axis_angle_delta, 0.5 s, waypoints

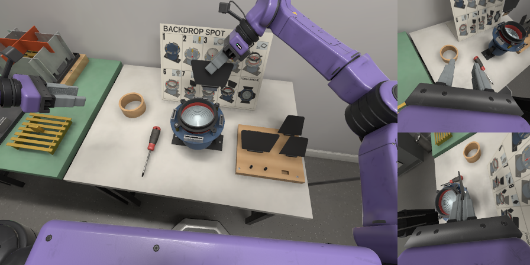R 591 4 1022, -19 66 -73, 95 -7 -31, 5. L 453 382 1013, 55 -53 -65, -69 -72 0, 42. Base. Head 4 59. Camera 118 6 1415, 51 4 -86, 8 -100 0

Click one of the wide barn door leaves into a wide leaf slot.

right position: -1.8 2.8 -1.5; rotation: 0.37 -0.93 -0.01 1.1; gripper: 0.0
left position: 0.0 0.0 0.0; rotation: 0.57 -0.20 0.79 0.1
base: 0.0 0.0 0.0
